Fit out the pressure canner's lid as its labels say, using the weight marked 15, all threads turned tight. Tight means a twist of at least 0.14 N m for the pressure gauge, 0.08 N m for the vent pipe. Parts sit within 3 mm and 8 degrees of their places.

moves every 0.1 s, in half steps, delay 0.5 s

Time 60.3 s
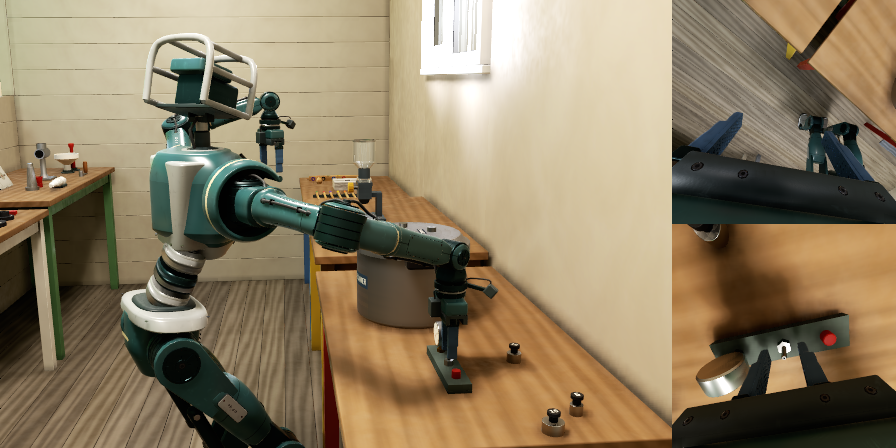C512 R560655603500600500508500400038e502575562 L450581810500600500547500412110e379547793

R500500500500500500462
hold
hold
hold
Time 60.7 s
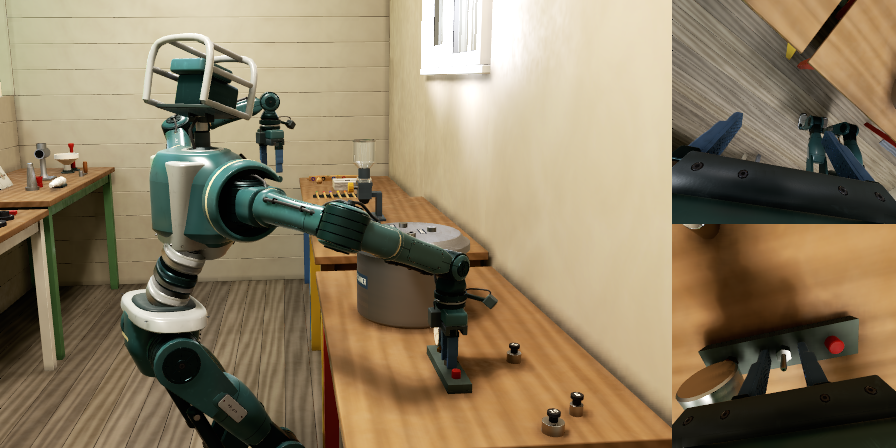C512 R560660603500600500509500400038e503576563 L450581810500600500547500412110e379548793

hold
hold
hold
hold
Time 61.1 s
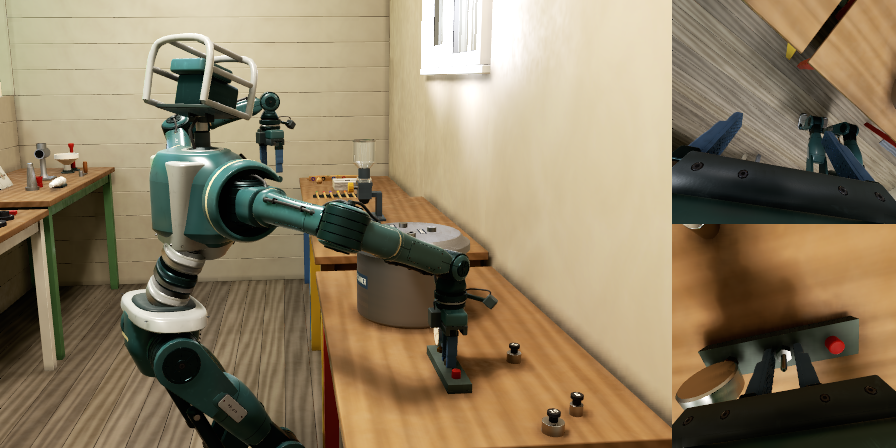C512 R560660603500600500509500400022e503576563 L450581810500600500547500412110e379548793

R500492500
R500482500
R500472502
R500462502
R499440504500498500500
R498420511500494500500
R498406519500490500500
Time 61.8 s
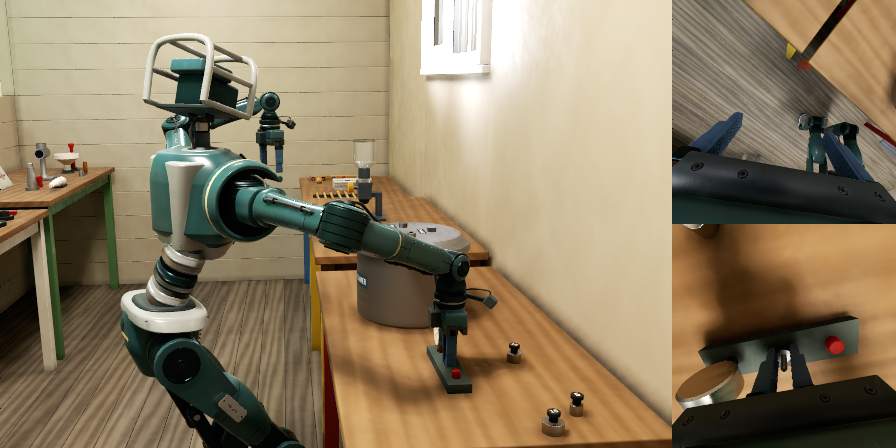C512 R560659603500600500509500400017e503576563 L450581810500600500547500412110e379548793

R497402530500488500500
R495404542500486502500
R494408555500484502500
R493416567500482500500
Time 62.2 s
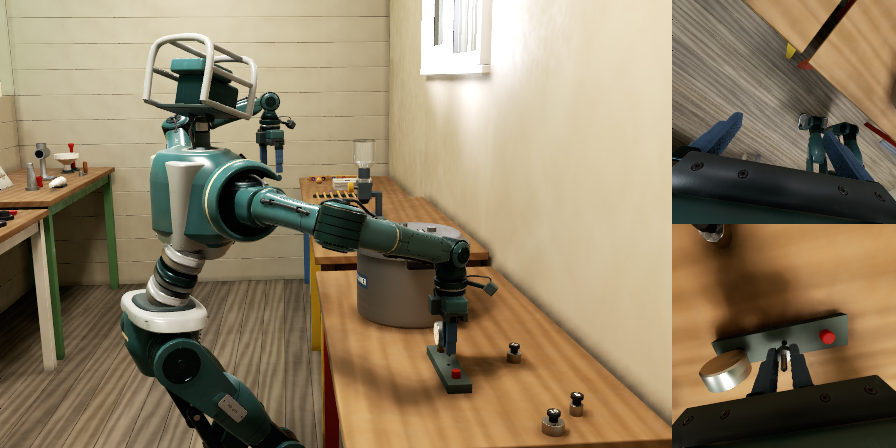C512 R560650604500600500509500400017e501575561 L450581810500600500547500412110e379548793

R491426576500482500500e535470537
R491436584500482502500e541466544
R492442590500482500500
R489452595500482500500
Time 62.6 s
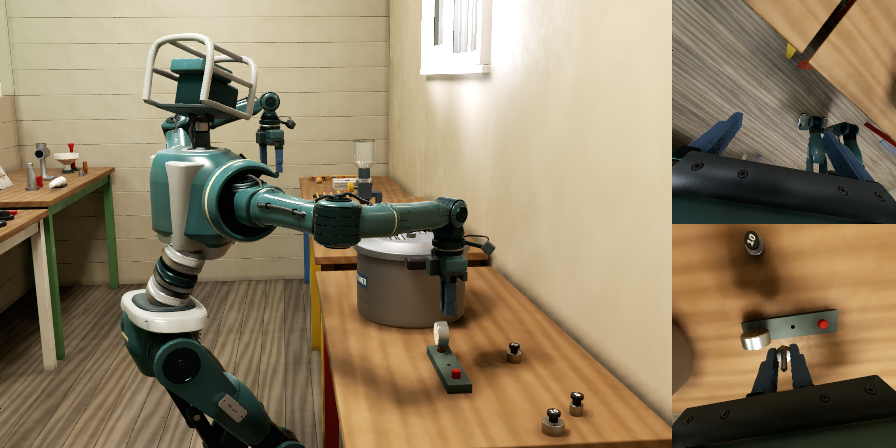C512 R559630610500600500518500402017e501573561 L450581810500600500547500412110e379548793

R487458597500482500500
R488464601500482500500
R489468603500482500500
R489472603502482500500e532470577
